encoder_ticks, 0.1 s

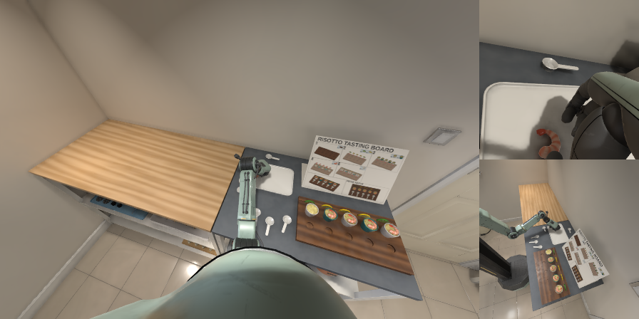R joints -12 19 95 -22 -83 50, 697 75 29, 10 14 -99, 79 -62 -1, 28, tips 22 23 129, 22 89 131, 8 52 89, -13 48 80. Torso joints 687. Base. Camera 107 22 787, 66 18 -73, 26 -96 0
1910,2267,3124,1797,1104,2620,28,22,23,129,22,89,131,8,52,89,-13,48,80,687,0,0,2048

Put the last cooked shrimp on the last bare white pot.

1903,2270,3112,1795,1114,2631,28,22,23,129,22,89,131,8,52,89,-13,48,79,687,0,0,2048
